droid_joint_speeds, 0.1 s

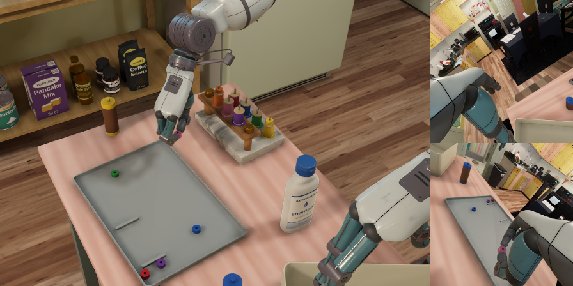R joints 84 80 -84 96 100 -41 -26, 656 -505 981, 2 -1 -100, 82 57 1, 5, tips 24 39 133, 27 74 135, 9 55 81. L joints 105 46 -63 112 67 -98 58, 687 158 1330, 0 0 -100, -100 0 0, 119, tips 22 14 152, 30 -130 154, 6 -130 154. Torso joints 532. Base. Camera 1052 411 1886, -35 -64 -68, -88 47 2

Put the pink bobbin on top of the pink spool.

[-0.06, 0.46, 0.09, 0.44, 0.08, -0.05, 0.00, 1.00, 0.000, 0.000, 0.000, 0.000, 0.000, 0.000, 0.000, 0.000, 0.000, 0.00, 0.00, 0.00, 0.00, 0.00, 0.00, 0.00, 0.00, 0.000, 0.000, 0.000, 0.000, 0.000, 0.000, 0.000, 0.000, 0.000, 0.000, 0.000, 0.000, 0.00]
